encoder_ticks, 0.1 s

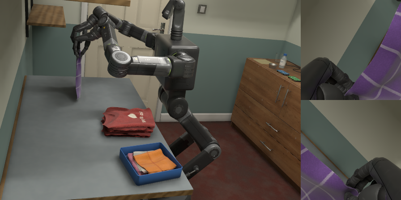R joints 95 64 -68 109 73 -74 32, 517 -281 281, 14 -1 -99, 96 23 14, 0, tips 16 46 121, 22 57 125, 4 55 123, -13 52 122, -27 54 109. L joints 93 10 -67 96 48 -95 49, 516 -52 279, 20 12 -97, -91 40 -14, 0, tips 15 -41 125, 23 -51 126, 4 -49 127, -13 -47 122, -28 -49 110. Torso joints 277. Base. Camera 593 1613 784, -26 -88 -40, -96 23 13
3127,2773,1270,3293,2876,1200,2410,0,16,46,121,22,57,125,4,55,123,-13,52,122,-27,54,109,3106,2159,1280,3143,2595,963,2607,0,15,-41,125,23,-51,126,4,-49,127,-13,-47,122,-28,-49,110,277,0,0,2048

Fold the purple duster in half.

3131,2768,1272,3280,2878,1197,2401,0,17,55,117,20,47,122,4,53,123,-13,52,122,-27,54,109,3111,2154,1283,3128,2595,968,2598,0,18,-64,115,20,-38,120,5,-41,123,-13,-47,122,-27,-49,110,277,0,0,2048
